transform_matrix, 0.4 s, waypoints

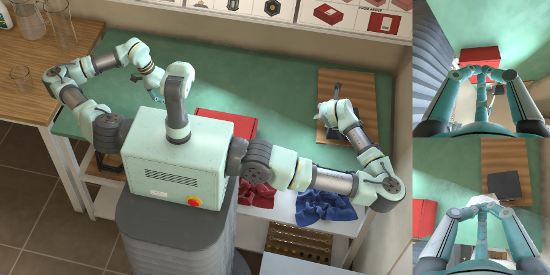R 454 -409 216, 64 9 -76, -32 -87 -38, 0, tips 0 -5 145, 6 2 146, -4 5 145. L 429 175 177, 0 -42 -91, 91 38 -18, 0, tips 0 8 146, 7 -3 146, -6 -3 147. Base. Camera -759 -287 1553, 60 16 -79, 24 -97 -1
right matrix: 0.693 -0.325 0.644 0.454 -0.489 -0.868 0.089 -0.409 0.530 -0.377 -0.760 0.216; gripper: 0.000; thumb: 0.000 -0.005 0.145; index: 0.006 0.002 0.146; middle: -0.004 0.005 0.145
left matrix: -0.421 0.907 -0.001 0.429 0.823 0.382 -0.420 0.175 -0.380 -0.178 -0.908 0.177; gripper: 0.000; thumb: 0.000 0.008 0.146; index: 0.007 -0.003 0.146; middle: -0.006 -0.003 0.147
base: 0.000 0.000 0.000

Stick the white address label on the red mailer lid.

right matrix: 0.698 -0.350 0.625 0.473 -0.504 -0.860 0.082 -0.383 0.509 -0.372 -0.776 0.225; gripper: 0.028; thumb: 0.000 0.016 0.131; index: -0.022 -0.013 0.122; middle: 0.019 -0.012 0.124
left matrix: -0.421 0.907 -0.001 0.428 0.823 0.382 -0.421 0.175 -0.382 -0.178 -0.907 0.177; thumb: 0.000 0.005 0.145; index: 0.002 0.000 0.144; middle: -0.002 -0.001 0.144
